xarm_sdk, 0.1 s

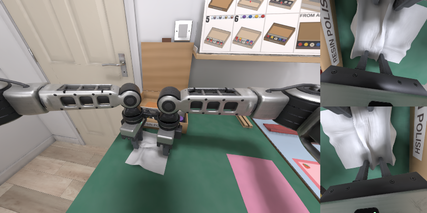R 383 -8 13, 0 0 -100, 98 -20 0, 30. L 406 107 13, 0 0 -100, -98 20 0, 30. Base. Head 3 33. Camera 128 4 366, 84 4 -55, 5 -100 0
right.set_servo_cartesian([382.8, -8.4, 13.3, -179.8, 0.2, 78.6])
right.set_gripper_position(236)
left.set_servo_cartesian([405.7, 107.0, 13.2, -179.9, -0.1, -101.7])
left.set_gripper_position(235)
base.move(0.0, 0.0, 0.0)
head.move(2.9, 33.1)

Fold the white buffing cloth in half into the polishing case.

right.set_servo_cartesian([382.7, -8.5, 11.3, -179.8, 0.2, 78.6])
right.set_gripper_position(158)
left.set_servo_cartesian([405.7, 107.1, 10.2, -179.8, -0.1, -101.8])
left.set_gripper_position(231)
base.move(-0.2, 0.0, 0.0)
head.move(3.0, 33.1)
